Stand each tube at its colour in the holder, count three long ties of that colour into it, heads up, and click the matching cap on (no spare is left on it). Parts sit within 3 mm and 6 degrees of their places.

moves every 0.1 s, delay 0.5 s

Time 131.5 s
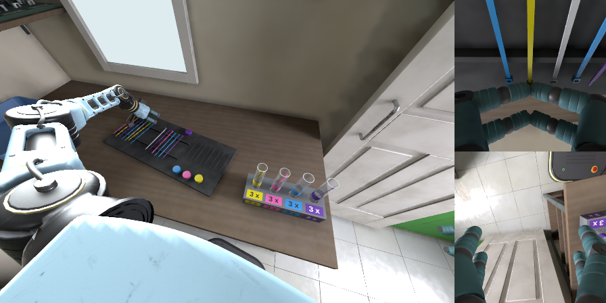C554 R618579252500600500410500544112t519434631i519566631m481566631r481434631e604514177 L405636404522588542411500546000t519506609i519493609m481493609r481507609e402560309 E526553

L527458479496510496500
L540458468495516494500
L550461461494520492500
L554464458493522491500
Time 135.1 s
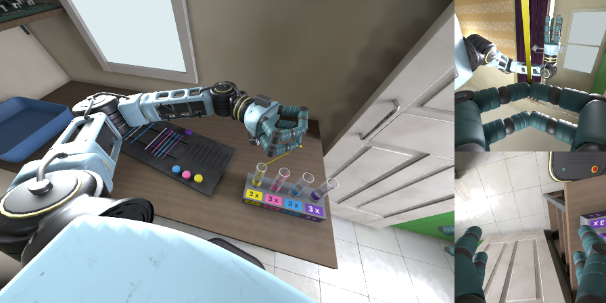C554 R618579252500600500410500544112t519434631i519566631m481566631r481434631e603514177 L539555296571492430571501571000t519506609i519493610m481495608r481506608e424565324 E526553

L498500499
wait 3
L498499501502501498500e501498501
L497498502503502497500e503496502
L497501503503502497500i500509492
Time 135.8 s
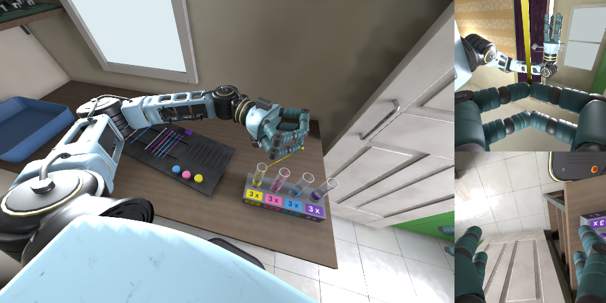C554 R618579252500600500410500544112t519434631i519566631m481566631r481434631e604514177 L539556296571490430570500571000t519506609i519493610m481495608r481506608e424566324 E526553

L496506503
L494516505
L491526507
L488532510
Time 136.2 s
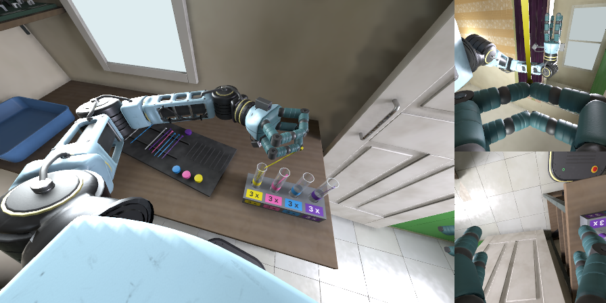C554 R618579252500600500410500544112t519434631i519566631m481566631r481434631e604514177 L539555296570490430571499571000t519506609i519493610m481495608r481506608e424566324 E526553

L485534513
L482534516
L481534517
L483535515
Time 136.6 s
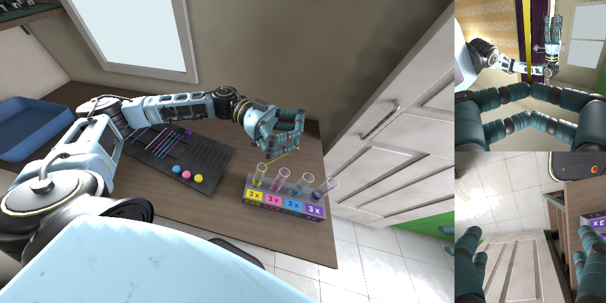C554 R618579252500600500410500544112t519434631i519566631m481566631r481434631e604514177 L538559298569490428572496570000t519506609i519493609m481495608r481506608e424566324 E526553

L486537513
L490539509
L492539506
L494531504
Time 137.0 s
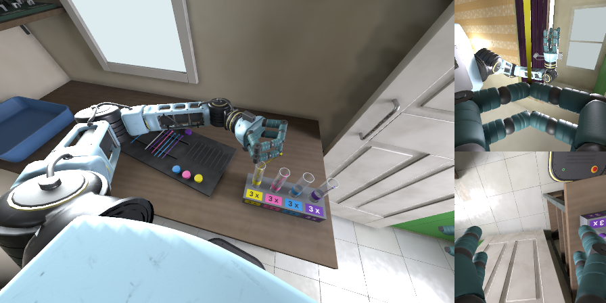C554 R618579252500600500410500544112t519434631i519566631m481566631r481434631e604514177 L533570303569490429572496570000t519506609i519493609m481495608r481506608e421570321 E526553

L496521502
L498510500
hold
hold
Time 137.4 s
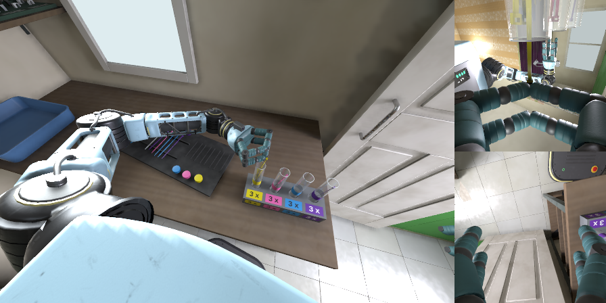C554 R618579252500600500410500544112t519434631i519566631m481566631r481434631e604514177 L528583307569489428572496570000t519506609i519493609m481495608r481506608e420573319 E526553

hold
L499499500t500496497i500507494m500505496r500495496
L499498500t500499499i500503498m500502499r500498499
L499495500t500501500i500499500m500499500r500501500
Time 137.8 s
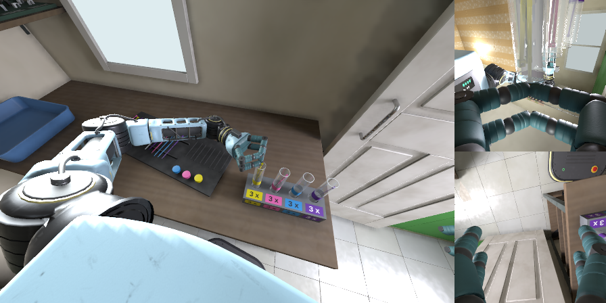C554 R618579252500600500410500544112t519434631i519566631m481566631r481434631e604514177 L527590308569490428572496570000t519506609i519493609m481495608r481506608e421576318 E526553

L497493501500500501500t500503500i500496500m500497500r500503500
L485492510500499509500t500508500i500492500m500492500r500508500
L470494521500497518500
L454500533500495527500m500494500
L444508540500493532500i500498500
L439514544500491535500t500501500
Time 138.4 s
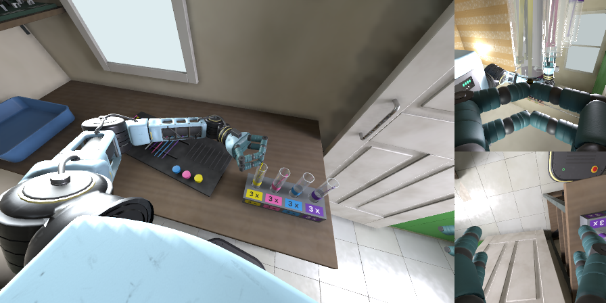C554 R618579252500600500410500544112t519434631i519566631m481566631r481434631e604514177 L527590308569490428572496570000t519507609i519493609m481493609r481507609e421576318 E526553

L438518545499489535500
L438520545499487534500
L439520545500486534500
L439521545500484533500
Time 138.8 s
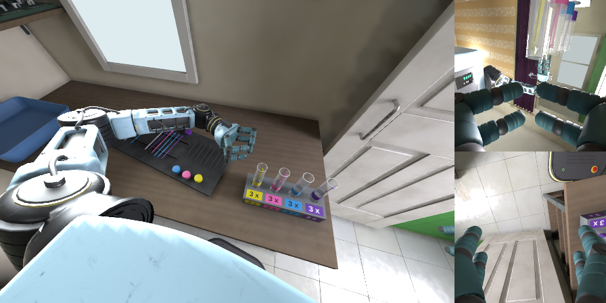C554 R618579252500600500410500544112t519434631i519566631m481566631r481434631e604514177 L517589316572506431568512573012t519514609i519485609m481486609r481514609e414570317 E526553

L439521545501483532500
L439522544501481530500
L440522544502480529500e494490496
L440522544502478528500
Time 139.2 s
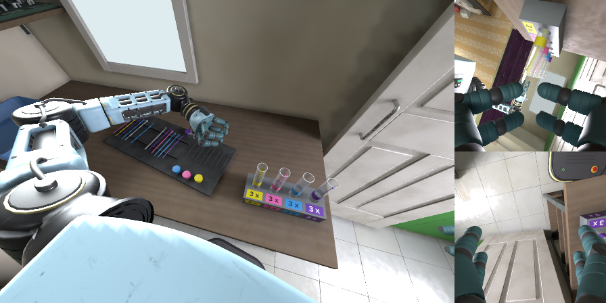C554 R618579252500600500410500544112t519434631i519566631m481566631r481434631e604514177 L496596332573535441547537580013t519515609i519485609m481486609r481514609e404561312 E526553

L440522545503477527500
L440522545504476526500
L440522545505475525500
L440521544506474523500
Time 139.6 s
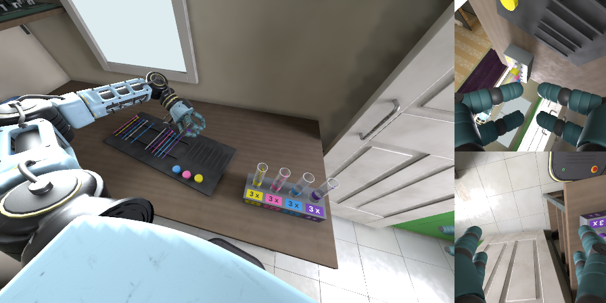C554 R618579252500600500410500544112t519434631i519566631m481566631r481434631e604514177 L475604348566561456513548587013t519515609i519485609m481486609r481514609e400557308 E526553

L439521544507473522500
L439521544508473521500
L440522544509472520500
L441522544510472518500
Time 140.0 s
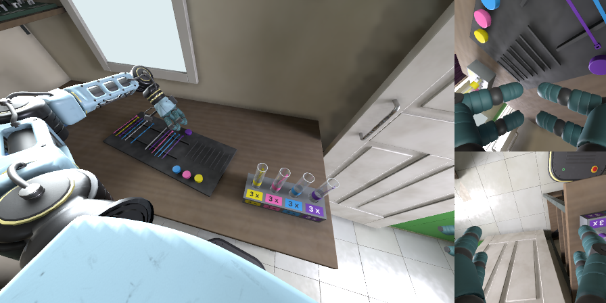C554 R618579252500600500410500544112t519434631i519566631m481566631r481434631e604514177 L454612364554580474475544586013t519515609i519485609m481486609r481514609e398555307 E526553

L442522543511472517500
L448520539511475514500
L456517532510479512500
L470512522508486508500
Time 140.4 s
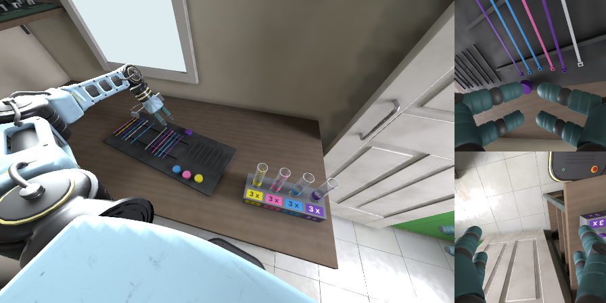C554 R618579252500600500410500544112t519434631i519566631m481566631r481434631e604514177 L436619378540592492444531577013t519515609i519485609m481486609r481514609e399555308 E526553

L483508513506492505500
L493505506503496503500
L498502502
hold
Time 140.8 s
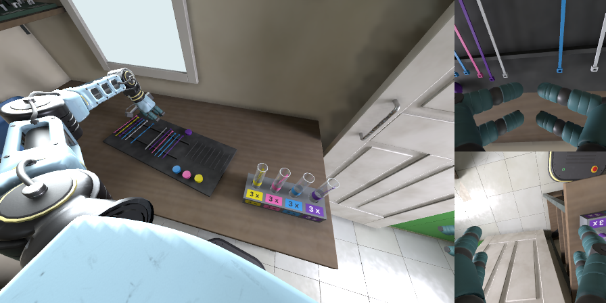C554 R618579252500600500410500544112t519434631i519566631m481566631r481434631e604514177 L414627394519597514417509554013t519515609i519485609m481486609r481514609e403557311 E526553

hold
hold
hold
hold
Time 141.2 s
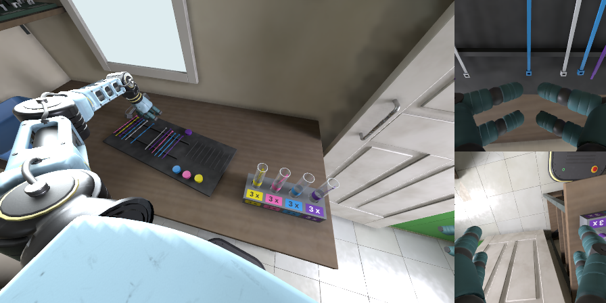C554 R618579252500600500410500544112t519434631i519566631m481566631r481434631e604514177 L407630399512597521411501546013t519515609i519485609m481486609r481514609e405559313 E526553

L501499499
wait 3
L501500496501501500500
L501502494
L501505495
L501507498
L501511501
L502513502
